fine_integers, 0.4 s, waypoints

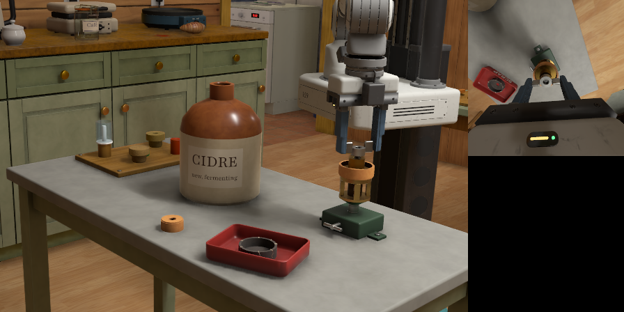R 443 589 155, 0 0 -100, -99 10 0, 56. Camera 1135 1544 455, -41 -87 -27, -91 42 3
44324,58929,15519,21014,-23290,3,5586

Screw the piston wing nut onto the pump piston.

44423,58908,15790,20421,-23843,136,7186
